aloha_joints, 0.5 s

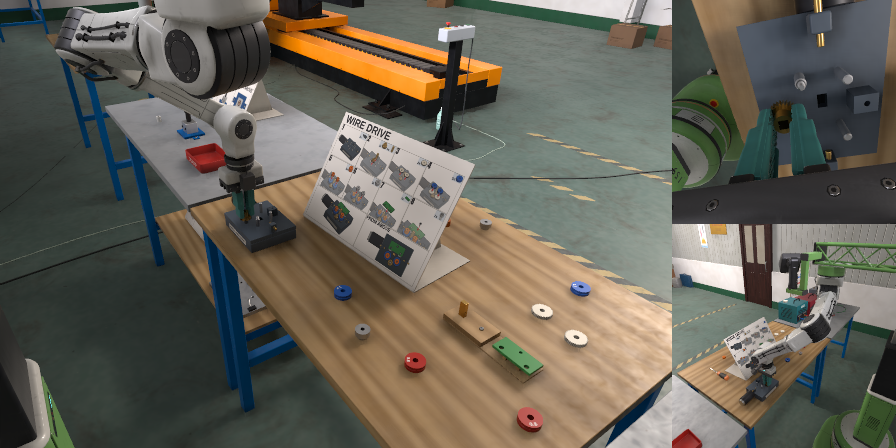R joints -111 87 129 99 -79 -52 96, 481 361 77, 0 0 -100, 100 2 0, 17. Torso joints 599. Base. Camera 94 -662 695, 46 72 -52, 84 -54 0
[-1.937, 1.523, 2.252, 1.727, -1.384, -0.912, 1.674, 0.18, 0.599, 0.000, 0.000, 0.000]

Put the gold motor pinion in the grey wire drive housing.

[-1.932, 1.508, 2.258, 1.711, -1.374, -0.907, 1.675, 0.00, 0.599, 0.000, 0.000, 0.000]
